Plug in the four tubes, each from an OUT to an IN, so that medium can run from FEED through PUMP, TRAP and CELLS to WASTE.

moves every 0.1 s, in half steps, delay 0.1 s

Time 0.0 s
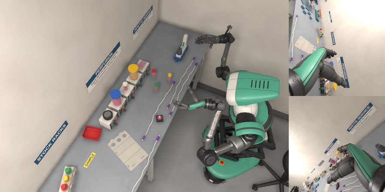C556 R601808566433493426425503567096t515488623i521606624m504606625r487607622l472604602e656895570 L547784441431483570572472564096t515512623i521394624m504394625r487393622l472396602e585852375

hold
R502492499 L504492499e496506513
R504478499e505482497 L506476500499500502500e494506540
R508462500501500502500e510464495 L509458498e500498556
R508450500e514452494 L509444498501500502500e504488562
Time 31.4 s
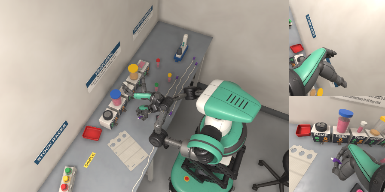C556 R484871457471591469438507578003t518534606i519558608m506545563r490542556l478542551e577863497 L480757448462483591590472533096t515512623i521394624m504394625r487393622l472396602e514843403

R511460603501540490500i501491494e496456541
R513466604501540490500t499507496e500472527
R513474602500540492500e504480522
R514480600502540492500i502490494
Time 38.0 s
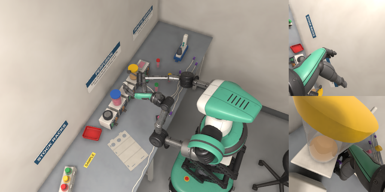C556 R486888540480598501550509586002t514536606i518559608m506545563r490543556l478542551e567836507 L480757448462483591590472533096t515512623i521394624m504394625r487393622l472396602e514843403

R486498506502500501500
R487498509487500509500t508528477i507470476
R489498509487498509500
hold
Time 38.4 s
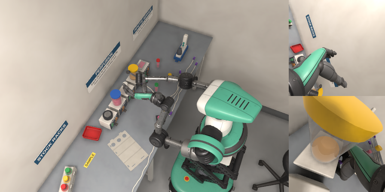C556 R485888541480598501551509586001t513537606i518560608m506545563r490543556l478542551e565835504 L480757448462483591590472533096t515512623i521394624m504394625r487393622l472396602e514843403

hold
R496498501
R505498497
R506500495e509498517
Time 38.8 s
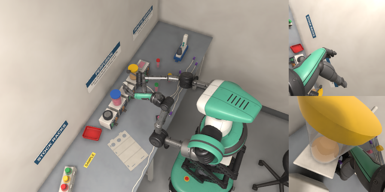C556 R485888541479598499550512586001t513537606i519560608m506545563r490543556l478542551e567836506 L480757448462483591590472533096t515512623i521394624m504394625r487393622l472396602e514843403

hold
R503498497
R503498497498500499500
Rt506522484i505475483
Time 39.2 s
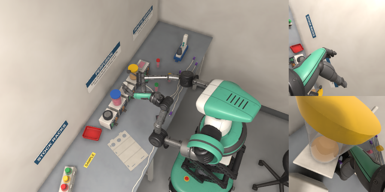C556 R485888541479598499550512586001t514537606i519560608m506545563r490543556l478542551e568835508 L479757448462483591590472533096t515512623i521394624m504394625r487393622l472396602e514843403

Rt502509495i501490495
Rt500499500i500501500
Rt500499500
Rt500498500i501502500
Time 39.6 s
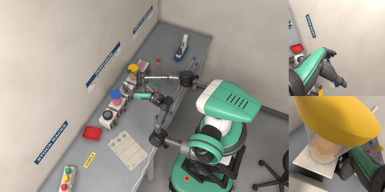C556 R486888540479598498550513586002t514535606i518560608m506545563r490543556l478542551e568835508 L479757448462483591590472533096t515512623i521394624m504394625r487393622l472396602e514843403

Rt500498500i500503500
Rt500493500i499506500m500499502r500499501l500499501
Rt501491500i498509499m500499506r500499502
Rt502492501i498505500m500498507r500498506l501498505
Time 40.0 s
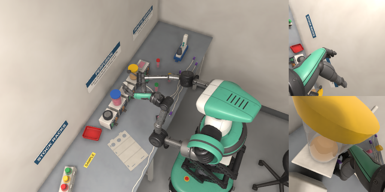C556 R486888540479598498550513586009t514531606i518565608m506544564r490542556l478542551e568835508 L480757448462483591590472533096t515512623i521394624m504394625r487393622l472396602e514843403

Rt502496500i499502500m500499507r500499504l501499503
Rt502499500m500500506r500498504l501499506
Rr500498503l500499504
R502498501r500499503l500499504
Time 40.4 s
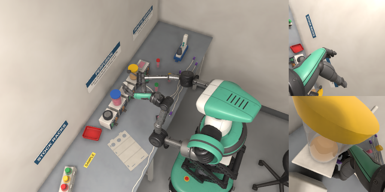C556 R486888540479598498550513586016t516525606i517569608m506543573r490540562l479540557e568835508 L480757448462483591590472533096t515512623i521394624m504394625r487393622l472396602e514843403

R509484497r500500502
R522468490500498500500r500500502
R536452486501490502500r500501502
R543440482501480502500
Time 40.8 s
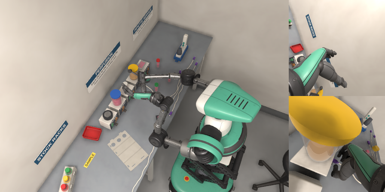C556 R489884539479598498549512586016t517525606i517569608m506543574r490539565l478539559e571835511 L479757448462483591590472533096t515512623i521394624m504394625r487393622l472396602e514843403

R549432477501472504500
R549428475503468505500
R549426475503468505500
R548424473503470505500e556478542
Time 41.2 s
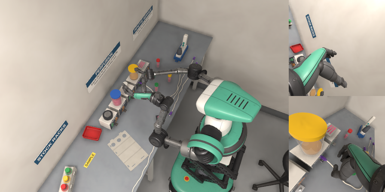C556 R498869534475597496530512595016t517525606i517569608m506543574r490540566l478539559e584835524 L480757448462483591590472533096t515512623i521394624m504394625r487393622l472396602e514843403

R548422473501470504500
R545424474501472504500
R536436477501478502500
R526452483501484502500e523476513
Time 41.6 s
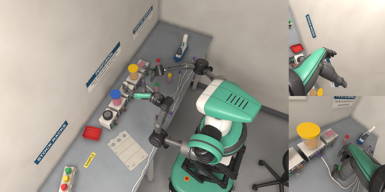C556 R508854529472596492511511599016t517525606i517569608m506543574r490540566l478539559e595831532 L480757448462483591590472533096t515512623i521394624m504394625r487393622l472396602e514843403

R514474489e514480508
hold
hold
hold
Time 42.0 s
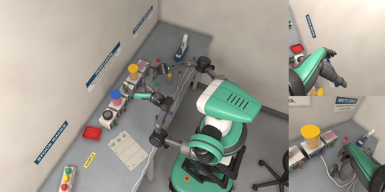C556 R510849527472596491506510599016t517525606i517569608m506543574r490540566l478539559e598828534 L480757448462483591590472533096t515512623i521394624m504394625r487393622l472396602e514843403

hold
B501495500
B501487500
B502477500
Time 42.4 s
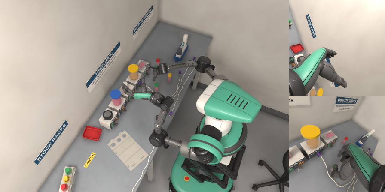C556 R510849528472596492506510599016t517525606i517569608m506543574r490540566l478539559e598828534 L480757448462483591590472533096t515512623i521394624m504394625r487393622l472396602e514843403

B504468499
B505460499
B506452499
B506446499
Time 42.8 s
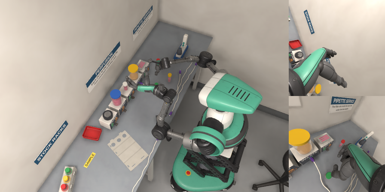C556 R516849541472596492506510599016t517525606i517569608m506543574r490540566l478539559e603828545 L485757462462483591590472532096t515512623i521394624m504394625r487393622l472396602e519843415

B507441499
B507437499
B507433498
B507432498
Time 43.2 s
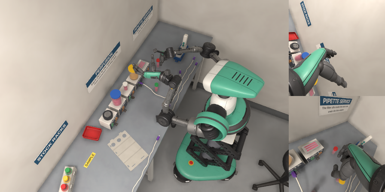C556 R525849565472596492506510599016t517525606i517569608m506543574r490540566l478539559e612828568 L495757486462483591590472532096t515512623i521394624m504394625r487393622l472396602e527843438

B508432498
B508434499
B507437499
B507441499
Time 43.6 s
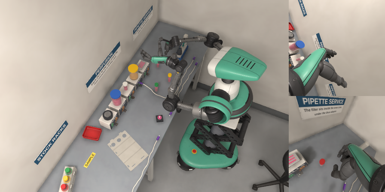C556 R537849592472596491507511599016t517525606i517569608m506543574r490540566l478539559e623828594 L506757514463483591591472532096t515512623i521394624m504394625r487393622l472396602e538843465

B506447499
B506453499
B504461499
B504469499
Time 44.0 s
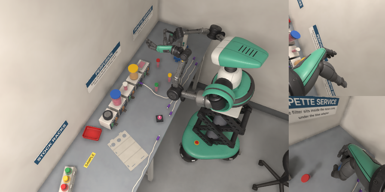C556 R545849613472596491507511599016t517525606i517569608m506543574r490540566l478539559e632828615 L514757534463483591591472532096t515512623i521394624m504394625r487393622l472396602e547843486

B502478499
B502488500
hold
hold
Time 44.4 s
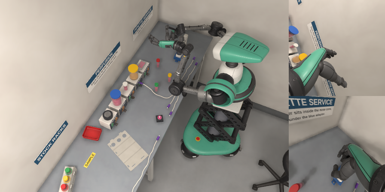C556 R548850621472596491507511599016t517525606i517569608m506543574r490540566l478539559e636828625 L517757542463483591591472532096t515512623i521394624m504394625r487393622l472396602e550843495

hold
hold
hold
hold
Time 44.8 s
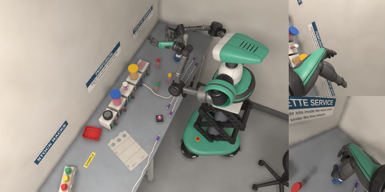C556 R548849620472596492507511599016t517525606i517569608m506543574r490540566l478539559e636828625 L516757541463483591591472531096t515512623i521394624m504394625r487393622l472396602e550843495

hold
hold
hold
hold
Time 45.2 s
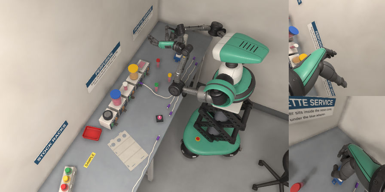C556 R548849620472596492507511599016t517525606i517569608m506543574r490540566l478539559e636828625 L516757541463483591591472531096t515512623i521394624m504394625r487393622l472396602e550843495

hold
Li499500500m500505500r500501500
Li497500500m500529496r500518501l500505503
Li496500500m501553477r501548490l503533506
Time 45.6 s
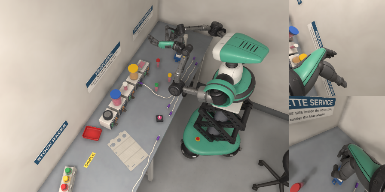C556 R548849620472596492507511599016t517525606i517569608m506543574r490540566l478539559e636828625 L516757541463483591591472531096t515512623i521394624m504397625r488394622l472396602e550843495

Li495500500m502552460r502562461l507560489
Lm502531456r502544449l507557460
Lm501511471l502529455
Lr501502481l501505470
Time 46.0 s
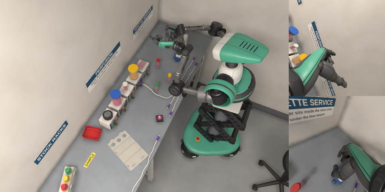C556 R548849620472596492507511599016t517525606i517569608m506543574r490540566l478539559e636828625 L516757541463483591591472531072t515512623i515395624m506455581r489459579l478462580e550843495

Ll500500491
Lt500499500i500504501r500500495l501500496
R507494506500494500500 L511508505496502501500t500494502i500512502e495502490
R514486515501486502500 L525522514491504502500t500488501i500517497r500500499e489506476
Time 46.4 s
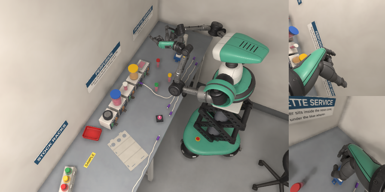C556 R548849620472596492507511599016t517525606i517569608m506543574r490540566l478539559e636828625 L517757541463483591591472531070t515511623i515397624m506457574r490460567l479461561e550843495

R525476526503476505500 L545542524485508502500t500486501i500514495e482508457
R535470536504468507500 L561558533479510502500t500489498i500511488e474504442
R540464541504464507500 L569570535472512502500t500491493i501511486e472496435
R541464544504462507500 L567574535470514503500t500489486i501511489e481500452
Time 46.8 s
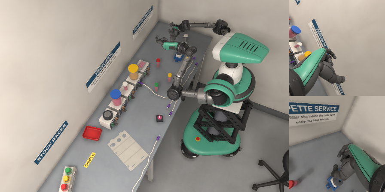C556 R553844626470595489488508599016t517525606i517569608m506543574r490540566l478539559e646827628 L527767547468494595593477530044t515496624i515418616m506457574r490460566l479461560e547844487

R541462546502460507500 L565576534472514504500t500490484i501510494e496510478
R541466544502460507500 L562578536472514502500t501489488i501508498e505520497
R539464545503462509500 L560580535470514502500t501489495e510520501
R539464543503462509500 L557582534470514503500t500494500i500501500e510520501
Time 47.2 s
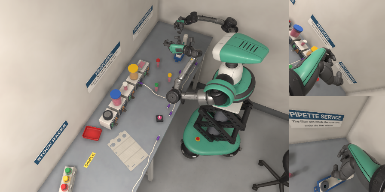C556 R562837635470594482460504592016t517525606i517569608m506543574r490540566l478539559e663824630 L540784554477513596596484525024t516482607i517430608m506457574r490460566l479461560e545846481

R535466538502468507500 L553582531470514503500t500492498i502510496m500500498r500500498l500500498e511520499
R527476529503474505500 L552586528470514502500t500501499i500501500m500499500r500500499l500500499e509522498
R514484517503484503500 L548588527470514502500t501499499r500500501e509520497
L544592528470514503500t500502500i499495502m500500501r500500501l500500501
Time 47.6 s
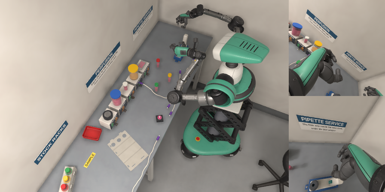C556 R568831642469593478441500581016t517525606i517569608m506543574r490540566l478539559e675821630 L552803561486533593598491518016t516476606i518435606m506456573r490460565l479461559e547850481

L540592527470514503500t500498501
L539594524470514502500t500499500
L537594522470514502500e509518490
L534596521470514503500e505516489
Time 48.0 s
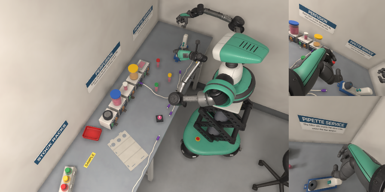C556 R568831642470593478440500580016t517525606i517569608m506543574r490540566l478539559e676821629 L560823566494552585599496510017t517475606i517431608m506457574r490460566l479461560e550856480

L530598519470514503500e506516487
R500500500 L528600519470516503500e509520490
L525600516470514503500e510516488
L521604513470514502500e509516490
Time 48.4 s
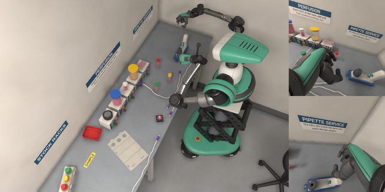C556 R568831642470593478440500580016t517525606i517569608m506543574r490540566l478539559e676821629 L567845570500569573600500500017t517475606i517431608m506457574r490460566l479461560e551859478

L517602512470514502500e507514490
L514604510470514503500e509516492
L509604511472514504500e509512492
L508606509472512502500e508512494
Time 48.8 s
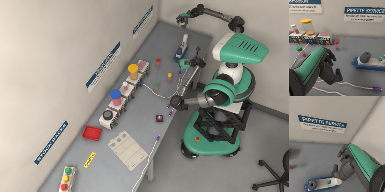C556 R568830642470593478441500580016t517525606i517569608m506543574r490540566l478539559e676821629 L570867572505583556600501491017t517475606i517431608m506457574r490460566l479461560e553862476

L505590504479510502500
L504568501
L500540500496502501500
hold
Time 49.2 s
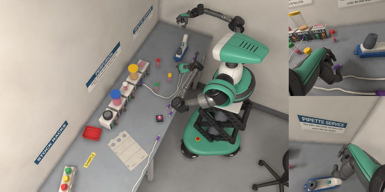C556 R568831642470593478441500580016t517525606i517569608m506543574r490540566l478539559e676821629 L571885572507589545599500485017t517475606i517431608m506457574r490460566l479461560e555865474

L500502500500500500500
hold
hold
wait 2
L488514498500498500500
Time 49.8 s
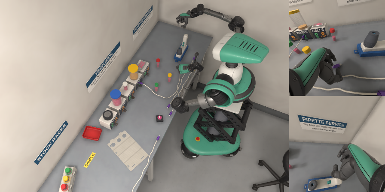C556 R568831642470593478441500580016t517525606i517569608m506543574r490540566l478539559e676821629 L571886572507589545599500485017t517475606i517431608m506457574r490460566l479461560e555866473

L477530499
L479542500
L488542498502498499500t500498500i500503500e501506484
L494536498t501492500i501508500e502504488
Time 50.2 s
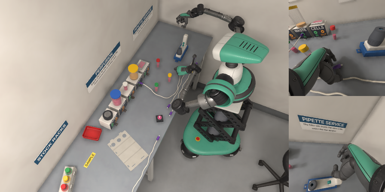C556 R568831642470593478441500580016t517525606i517569608m506543574r490540566l478539559e676821629 L568892572507589545599500486017t517475606i517431608m506457574r490460566l479461560e556867471

L498526499i501504500
L502514501t501492497i501507496m500500499r500500499l500500499
Lt500503500i500502500m500500501r500499500l501500500
Lt500499501i500504501m500500501r500499500
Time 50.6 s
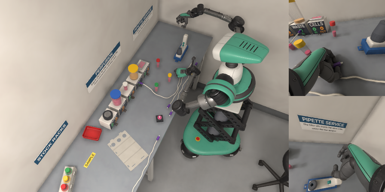C556 R568830642470593478441500580016t517525606i517569608m506543574r490540566l478539559e676821629 L567897572507589546599500486005t518467605i518438606m506457573r490460566l478461559e556868469

Lt500501502r500500501
Lt500498500i501504500
Lt500497498i501504498m500499500
Lt501485492i503514492m500500498r500500497l500500498
Lm500500497l500500497
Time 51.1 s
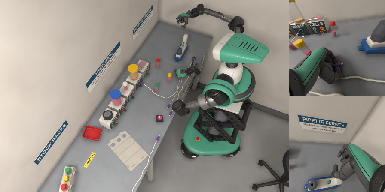C556 R568831642470593478441500580016t517525606i517569608m506543574r490540566l478539559e676821629 L567897572507589546599500486004t518468606i519441608m506457574r490460567l479461560e556868469

Lm500500497r500500497
Li500514493m500500497r500500497l500500497
Lt502485492i500514492m500500497r500500497
Li499515491m500500497r500500497l501499498
